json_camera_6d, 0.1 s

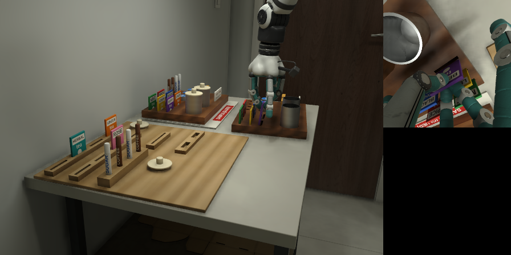R 214 -72 1090, -5 93 35, -96 -15 25, 3, tips 0 -10 147, 89 -29 145, 6 7 147, -7 7 147, -89 -29 145. Base. Camera 1174, 1 -95 -33
{"arm": {"position": [0.214, -0.072, 1.090], "rotation": [-0.289, 0.324, -0.901, -0.956, -0.148, 0.254], "gripper": 0.003, "thumb": [0.000, -0.010, 0.147], "index": [0.089, -0.029, 0.145], "middle": [0.006, 0.007, 0.147], "ring": [-0.007, 0.007, 0.147], "little": [-0.089, -0.029, 0.145]}, "base": [0.000, 0.000, 0.000]}

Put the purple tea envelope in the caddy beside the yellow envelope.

{"arm": {"position": [0.214, -0.067, 1.092], "rotation": [-0.289, 0.324, -0.901, -0.956, -0.148, 0.253], "gripper": 0.000, "thumb": [0.000, -0.004, 0.143], "index": [0.089, -0.029, 0.146], "middle": [-0.001, 0.000, 0.142], "ring": [-0.001, 0.001, 0.143], "little": [-0.089, -0.029, 0.145]}, "base": [0.000, 0.000, 0.000]}
